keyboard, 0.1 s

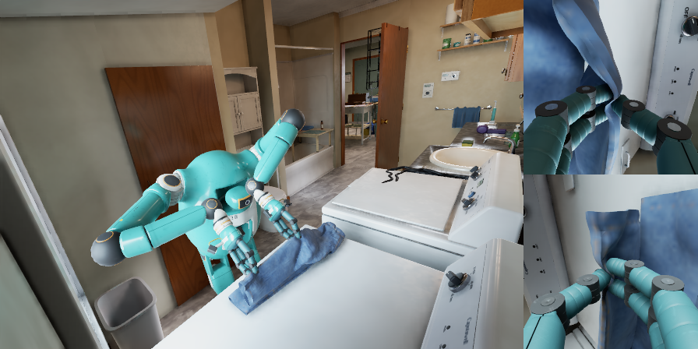R -84 501 578, 53 64 -56, -44 77 46, 0, tips 0 -8 147, 12 4 148, -12 4 148. L 63 487 708, 55 61 -57, 41 -79 -45, 0, tips 0 8 147, 12 -4 147, -12 -5 148. Base. Camera 598, -4 34 94, 99 11 0

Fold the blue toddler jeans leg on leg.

-
